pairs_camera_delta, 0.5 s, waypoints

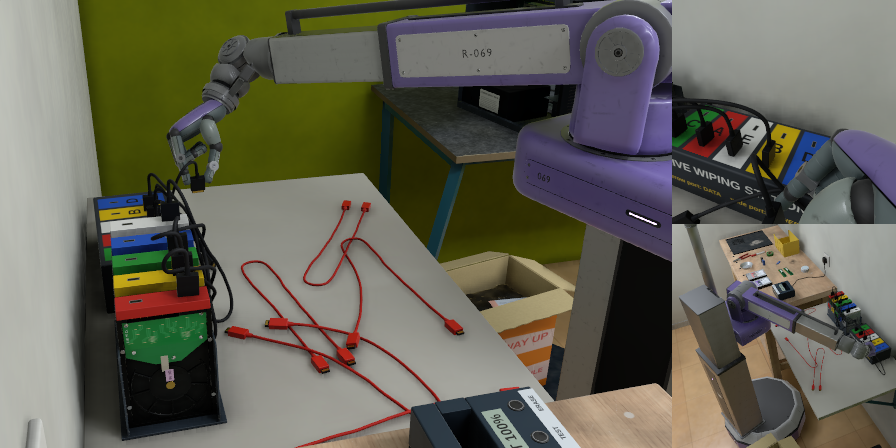R -232 -80 1300, 17 98 -9, -94 13 -31, 2, tips 15 32 122, 16 66 123, 7 32 70, -8 29 63, -17 31 56. Base. Camera 604, 2 -90 -43

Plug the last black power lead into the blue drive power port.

position x=-69 y=-1 z=-22 grip=-2 thumb thumb_x=+2 thumb_y=+11 thumb_z=-3 index index_x=+1 index_y=-12 index_z=-2 middle middle_x=+0 middle_y=+0 middle_z=+0 ring ring_x=+0 ring_y=+0 ring_z=-1 little little_x=+0 little_y=+0 little_z=+1 | base forward=+0 left=-1 turn_left=+0.0
